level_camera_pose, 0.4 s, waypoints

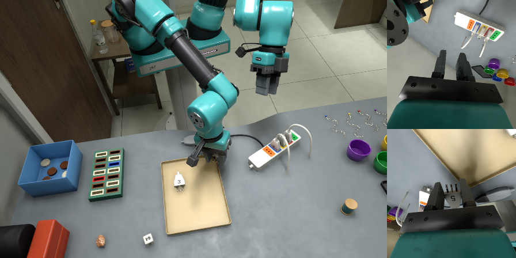R 13 714 482, 11 99 -10, -91 14 38, 35. L 163 543 588, -12 86 -49, 79 38 48, 24. Camera 799, -6 76 64, 100 8 0
R503679371511599490409514538035 L541636397488586451579538548024

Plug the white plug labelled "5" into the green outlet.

R522669379546586523436514576000 L541638396488586451580538548024
